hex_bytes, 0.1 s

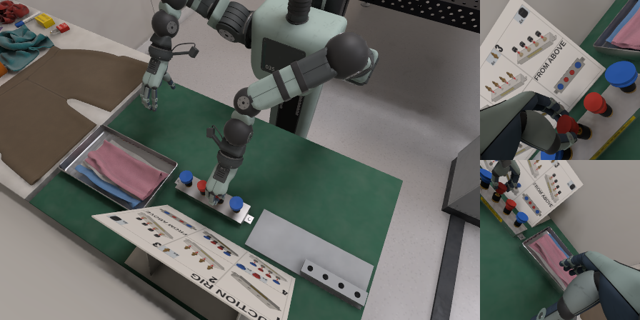R -237 626 608, 1 100 1, -50 1 -87, 81, tips 12 -11 103, 18 88 105, 4 90 105, -11 90 102. L -66 715 332, 0 100 0, 49 0 87, 23, tips 12 -21 104, 20 -56 106, 5 -56 105, -9 -36 47. Base. Camera 802, -1 85 52, 100 1 0

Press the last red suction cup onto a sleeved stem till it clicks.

80080080080080080000080080080080080080080080080080080080080280B8038057F2800E7D800800800800800800800800800800800800800800800
